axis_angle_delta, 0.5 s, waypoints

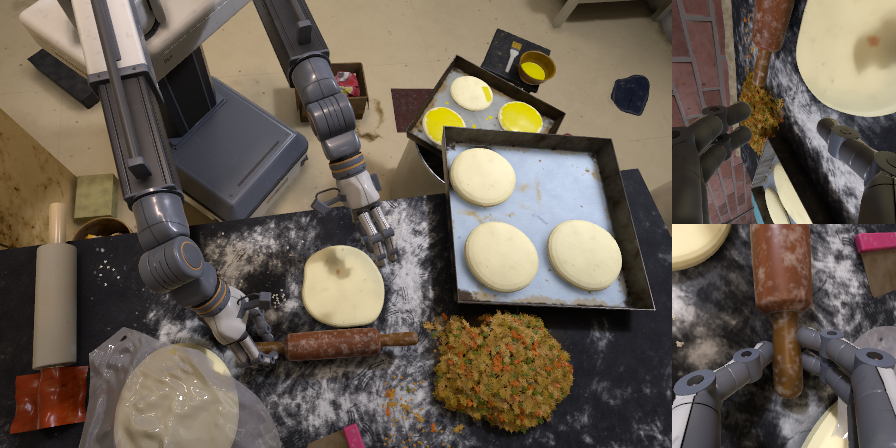R 699 -515 23, 64 -4 -77, 51 -72 46, 17, tips 0 -15 144, 12 18 146, -12 19 146. L 763 -274 96, 74 -39 -54, -45 31 -84, 55, tips 0 37 146, 12 -35 147, -12 -35 147. Camera 770 -524 774, -13 34 -93, 82 57 9

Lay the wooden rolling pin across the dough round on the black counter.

right position: -0.2 -0.4 -0.2; rotation: 0.93 0.10 0.34 2.2; gripper: 0.2; thumb: 0.0 2.1 -1.0; index: 0.0 -1.9 -0.7; middle: 0.0 -1.9 -0.7
left position: 0.0 0.0 0.0; gripper: 5.5; thumb: 0.0 -0.1 0.0; index: 0.0 0.0 0.0; middle: 0.0 0.0 0.0
